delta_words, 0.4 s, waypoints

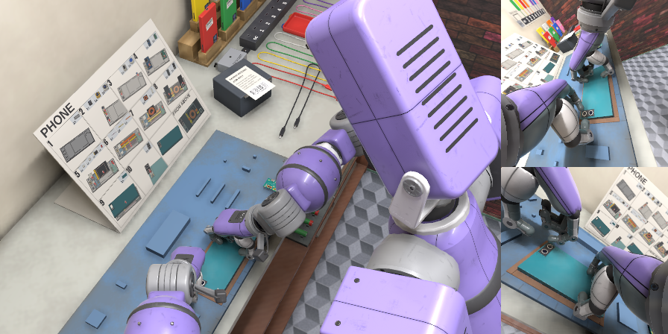R -44 1037 606, -1 100 0, -88 -1 47, 24, tips 16 19 106, 16 74 107, 6 44 74, -10 40 66. L -112 1011 509, -1 100 -2, -6 -2 -100, 10, tips 17 -29 106, 18 -65 107, 6 -43 74, -10 -40 66. Base. Camera 1057, 0 78 63, 100 0 0

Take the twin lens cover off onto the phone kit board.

R down 4 tipaway 0 open 1t500499500i500501501m500500500r500500501 L right 2 down 8 away 12 tipnear 1 cw 17 close 1t500500500i500500500m500500500r500500499 B499500500
